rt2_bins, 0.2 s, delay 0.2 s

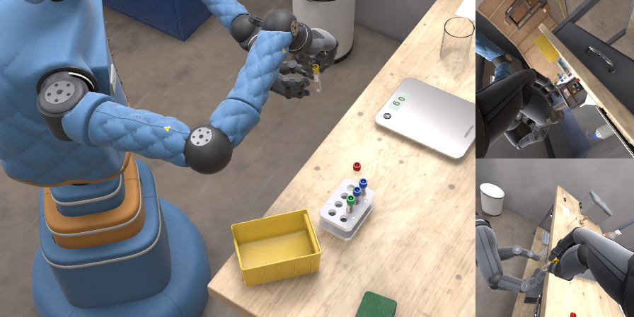R 601 -150 141, 0 0 -100, 88 48 0, 6, tips 17 35 123, 24 55 124, 6 59 123, -14 43 56. L 587 -135 80, 85 -53 0, 53 85 0, 24, tips 17 -24 123, 26 -70 125, 6 -60 120, -15 -70 121. Camera 314 -1375 1409, 5 62 -78, 98 -17 -7

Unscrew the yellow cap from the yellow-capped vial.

0 128 128 128 128 128 128 255 128 128 128 128 128 128 128 128 128 128 128 128 128 128 128 128 128 128 202 128 128 128 128 128 128 128 133 125 128 128 128
